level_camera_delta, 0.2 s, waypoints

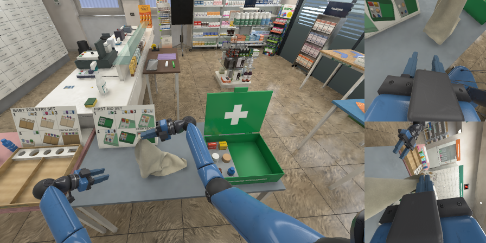R -185 528 468, -97 18 -18, -20 -98 9, 3. L -403 712 367, 56 60 58, 72 -1 -69, 40. Base. Camera 1649, 0 68 73, 100 0 0

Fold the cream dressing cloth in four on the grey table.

R509526500490514503501 L500500508496491503500 B500500500
